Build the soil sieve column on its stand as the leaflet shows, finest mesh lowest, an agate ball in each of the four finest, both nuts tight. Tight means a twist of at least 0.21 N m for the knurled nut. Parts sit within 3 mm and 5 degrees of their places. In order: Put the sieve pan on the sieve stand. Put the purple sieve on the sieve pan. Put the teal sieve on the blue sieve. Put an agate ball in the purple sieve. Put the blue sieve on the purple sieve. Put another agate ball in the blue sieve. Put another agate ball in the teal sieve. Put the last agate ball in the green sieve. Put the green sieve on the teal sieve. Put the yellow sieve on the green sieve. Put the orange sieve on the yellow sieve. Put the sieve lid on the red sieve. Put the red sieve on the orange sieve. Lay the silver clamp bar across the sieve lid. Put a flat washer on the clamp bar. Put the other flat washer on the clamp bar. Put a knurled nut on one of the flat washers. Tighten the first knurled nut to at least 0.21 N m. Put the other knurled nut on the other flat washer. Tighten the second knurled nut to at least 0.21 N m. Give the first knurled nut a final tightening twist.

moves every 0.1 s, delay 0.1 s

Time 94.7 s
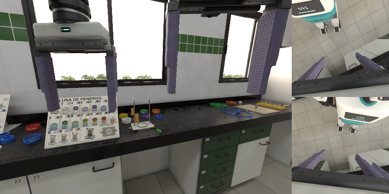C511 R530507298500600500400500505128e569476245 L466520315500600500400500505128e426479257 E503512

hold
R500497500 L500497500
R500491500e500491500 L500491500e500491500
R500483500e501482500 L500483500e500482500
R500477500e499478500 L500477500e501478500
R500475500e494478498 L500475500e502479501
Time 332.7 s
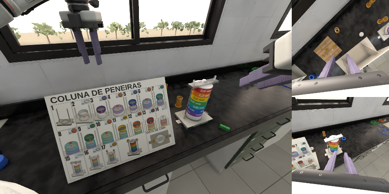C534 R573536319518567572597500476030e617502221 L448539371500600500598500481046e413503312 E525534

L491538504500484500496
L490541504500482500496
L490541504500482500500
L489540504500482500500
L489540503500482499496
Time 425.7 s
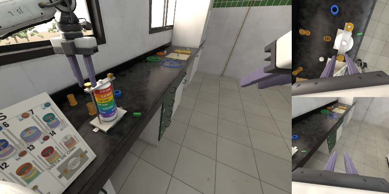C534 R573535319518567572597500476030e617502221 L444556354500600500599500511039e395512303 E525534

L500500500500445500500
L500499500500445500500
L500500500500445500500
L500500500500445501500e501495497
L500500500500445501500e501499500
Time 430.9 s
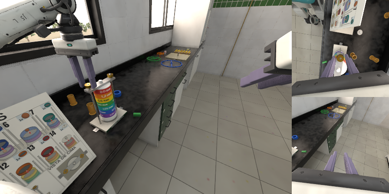C534 R573535319518567572597500476030e617502221 L444557354500600500401500511039e395518306 E525534

L500500500500446500500
L500500500500446500500e500496498
L500500500500445500500
L500500500500445500500
L500500500500446500500
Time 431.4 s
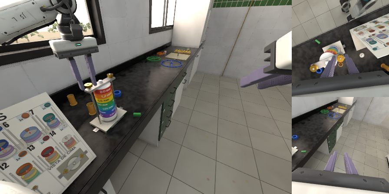C534 R573536319518567572597500476030e617502221 L444557354500600500447500415039e395516305 E525534

L500500500500446500500e499496497
L500500500500445500500
L500500500500445500500
L500500500500446500500
L500500500501446500500e499496497
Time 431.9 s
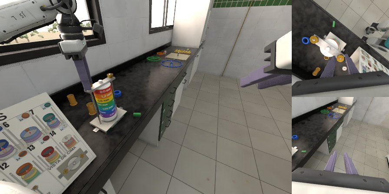C534 R573535319518567572597500476030e617502221 L444557355500600500536500407039e395515305 E525534

L500500500501446500500
L500500500500446500500
L500500500500445500500
L500500500500445500500e500495498
L500500500500446500500
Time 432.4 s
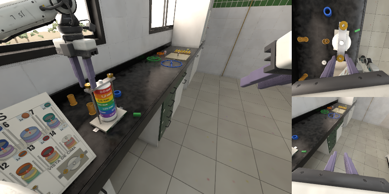C534 R573535319518567572597500476030e617502221 L444557354500600500598500482039e394514304 E525534

L500499500500446500500
L500500500500445500500
L500500500500445500500e500495497
L500500500500446500500
L500500500500446500500
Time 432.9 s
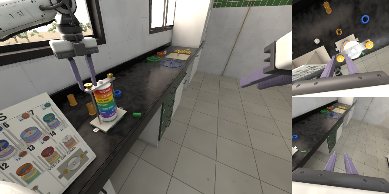C534 R573536319518567572597500476030e617502221 L444557354500600500566500575039e394512303 E525534

L500500500500445500500e501495498
L500500500500445500500
L500499500500446500500
L500500500500449500484e501494498
L500500500500466500500e502491496
